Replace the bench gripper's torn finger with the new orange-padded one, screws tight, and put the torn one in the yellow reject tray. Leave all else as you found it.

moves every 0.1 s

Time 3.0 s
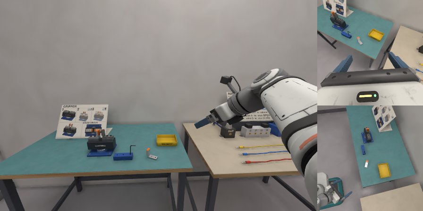C515 R550544358465565567583488555110e525529241 E498515

hold
B500500503
B500500509
B501500520
B501500533
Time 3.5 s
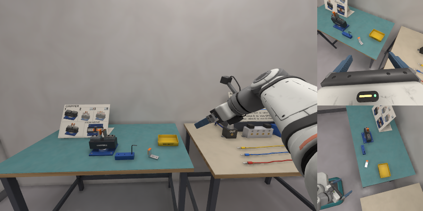C515 R550544358465565567583488555110e524529241 E498515

R499500500 B501500545
B502500557
B503500568
R499501501 B502499578
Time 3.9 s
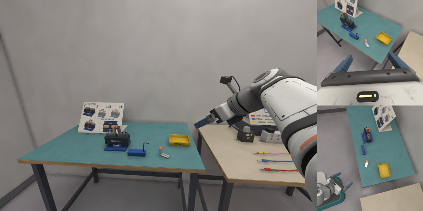C515 R550544358465565567583488555110e524529241 E498515

B502499588
B503500598
B503499606
R501499499 B502498612
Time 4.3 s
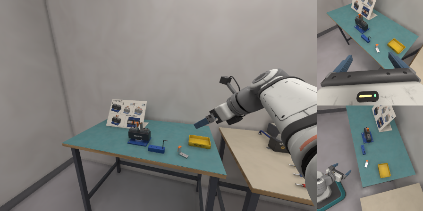C515 R549544359464565568583488555110e524529241 E498515

R500499499500499500500 B504500616
B504499619
B503497619
R500499499 B504499620
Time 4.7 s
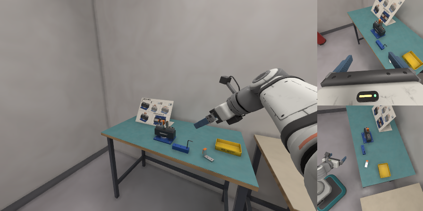C515 R549544359464565567582488556110e525529241 E497515

B502496619
B501496614
B503500605
B502497598
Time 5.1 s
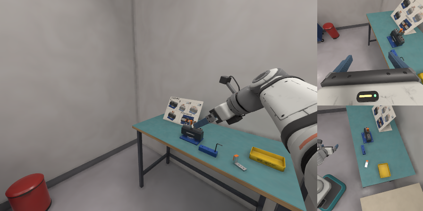C515 R549544359464565567582488556110e525529241 E498515

R506499496 B502497590
B505499582
B503495570
B503496561
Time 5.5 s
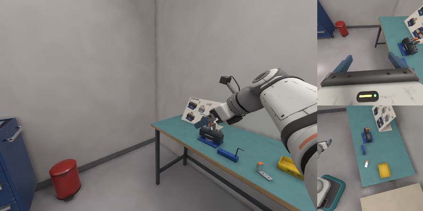C515 R549544359464565567582488556110e524529242 E498515

R499500501 B503497551
R500501502500501500500 B502495539
R503499498 B502496527
B506496518
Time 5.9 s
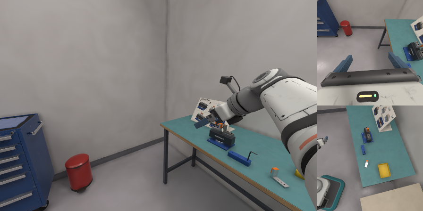C515 R550544359465565567583488555110e525529241 E498515

R501500499 B515496511
B525496510
B535496511
B543497513
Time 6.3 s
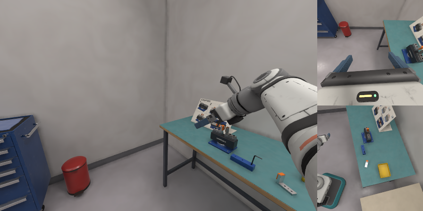C515 R550544358465565568583488555110e524529239 E498515

B549498515
R500500501 B553499515
B553499515
B551500515
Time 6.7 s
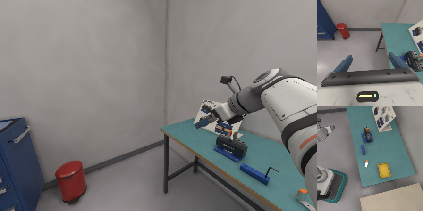C515 R550544358464565567583488555110e525529238 E498515

B546500515
B538501515
B528501515
B517501515
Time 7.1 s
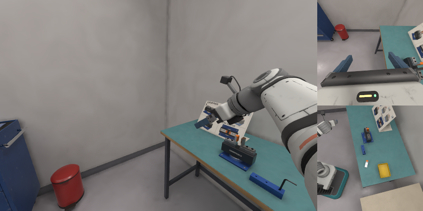C515 R550544358464565567583488555110e525529240 E498515

B507501512
B502502502
B502502487
B502502470
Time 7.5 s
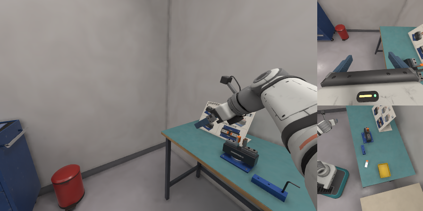C515 R550544358465565567583488555110e525529241 E498515

B502502451
R501500499 B502502435
B503502422
B503502412
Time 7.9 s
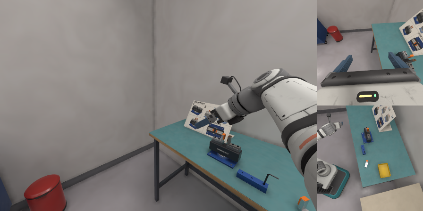C515 R550544358464565567583488555110e525529241 E498515

R500499500 B504502401
R502500501500501500500 B505502393
B504504389
B504503385
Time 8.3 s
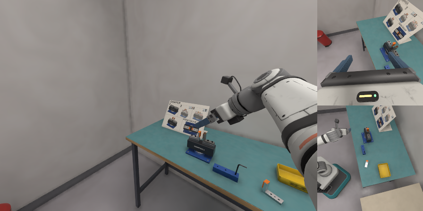C515 R551544359465565568583488554110e525529241 E498515

B506502386
B504505388
B504504395
B506501406
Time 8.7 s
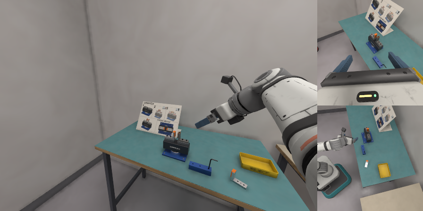C515 R551544358465565568583488554110e524529240 E498515

R503503504 B504505418
B504504430
R501500501 B505502443
B503504457
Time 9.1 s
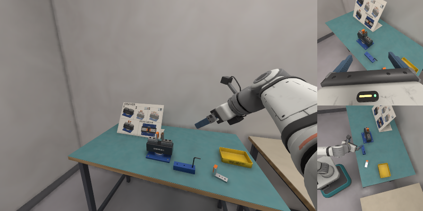C515 R550544359465565568583488554110e524529241 E498515

R496498497 B503504472
R500500500500499500500
hold
R498499499
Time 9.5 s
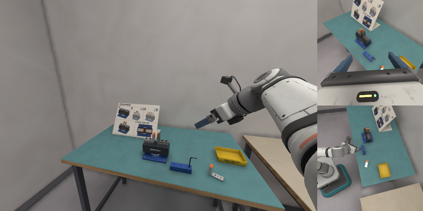C515 R550544358464565567583488555110e525529241 E498515

hold
hold
hold
hold
R500499500 B500500500
